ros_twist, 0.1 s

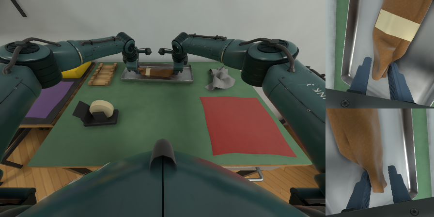R 710 -78 855, 49 -2 -87, 87 -3 49, 28. L 718 148 856, 51 -2 -86, -86 3 -51, 28. Base. Head 0 50. Camera 107 0 1227, 64 0 -77, 0 -100 0

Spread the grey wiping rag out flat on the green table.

right_twist: {linear: {x: -0.042, y: -0.008, z: 0.086}, angular: {x: 0.00, y: 0.00, z: 0.00}}
right_gripper: {position: 0.033}
left_twist: {linear: {x: -0.042, y: 0.010, z: 0.081}, angular: {x: 0.00, y: 0.00, z: 0.00}}
left_gripper: {position: 0.033}
cmd_vel: {linear: {x: 0.000, y: 0.000}, angular: {z: 0.00}}
head: {pan: 0.00, tilt: 0.00}
